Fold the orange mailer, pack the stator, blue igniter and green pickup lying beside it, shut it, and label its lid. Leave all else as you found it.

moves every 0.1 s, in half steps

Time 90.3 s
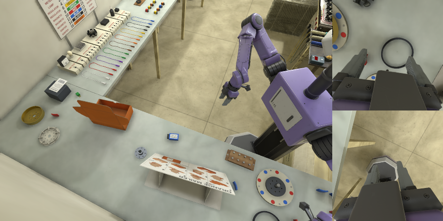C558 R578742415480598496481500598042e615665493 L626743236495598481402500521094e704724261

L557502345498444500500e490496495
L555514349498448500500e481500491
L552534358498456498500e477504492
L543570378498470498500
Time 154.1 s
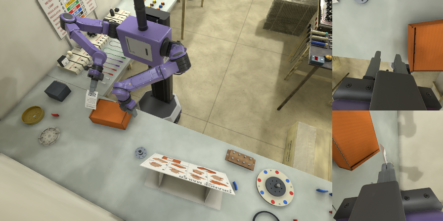C558 R379729427477550417487414452000e336678530 L440742395511599492415513551033e511672429

R629528428 L460498497512440525500e490504497
R589524451 L472498498507460518500
R542514477
hold
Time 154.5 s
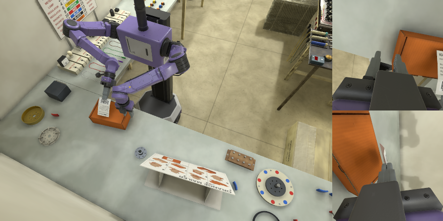C558 R397733417478550416487414451000e347675511 L435742394500600500403500525033e510672429

L496498504500500500500
hold
hold
hold
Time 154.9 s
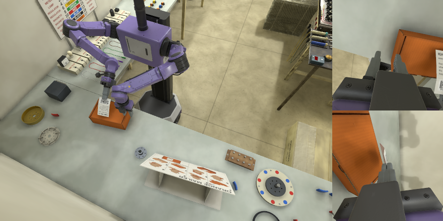C558 R397733417478550416487413452000e347676511 L434742394500600500403500525033e510672429

hold
L502500502
hold
hold
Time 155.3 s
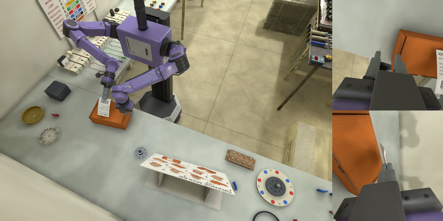C558 R397733417478550416487413452000e347676511 L435742395500600500403500525033e510672429

hold
R500518498
R500536500
R500546504
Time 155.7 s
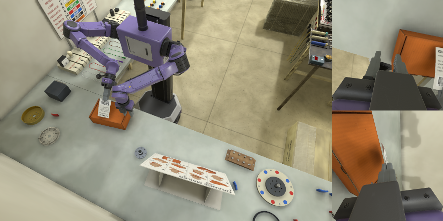C558 R397737417478550416487413452000e347677510 L435742395500600500403500525033e510672429

R503542510e495524488 L492500501
R505540518 L458506505
R506540524 L419512512
R504542522 L387518517e398518500
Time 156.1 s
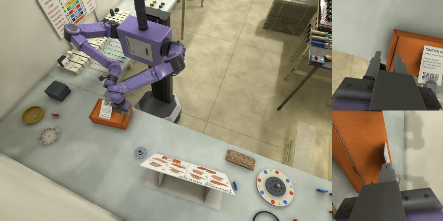C558 R398745420478550416487413452000e346681508 L426743396500600500403500525033e504672429

R501542518500498500500 L377518517e390526504
R501538512 L377520517500498502500e386534511
R503532508 L381524519e387538518
R502526506 L387536520e389548522
